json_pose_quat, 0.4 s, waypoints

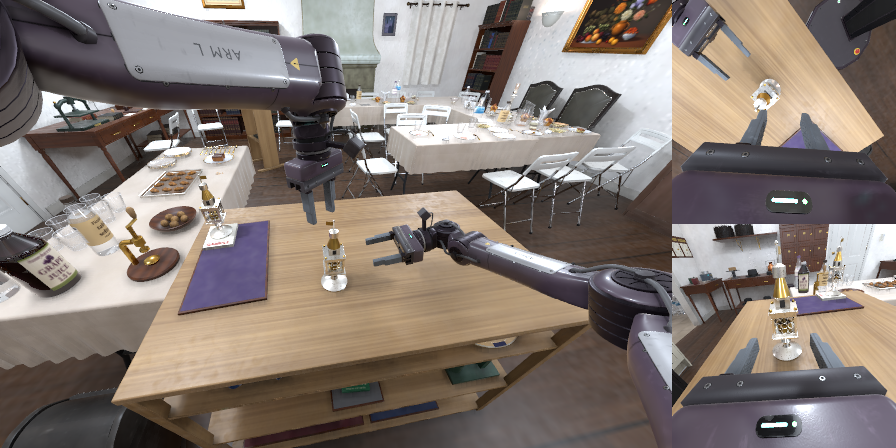R 601 -90 114, -16 97 -18, 99 17 0, 74. L 539 45 287, -5 -7 -100, -79 61 0, 48. Base. Camera 144 1 556, 80 3 -61, 3 -100 0
{"right": {"position": [0.601, -0.090, 0.114], "rotation": [0.491, -0.496, -0.585, -0.414], "gripper": 0.074}, "left": {"position": [0.539, 0.045, 0.287], "rotation": [0.039, 0.443, -0.896, 0.020], "gripper": 0.048}, "base": [0.000, 0.000, 0.000]}

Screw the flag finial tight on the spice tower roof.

{"done": true}
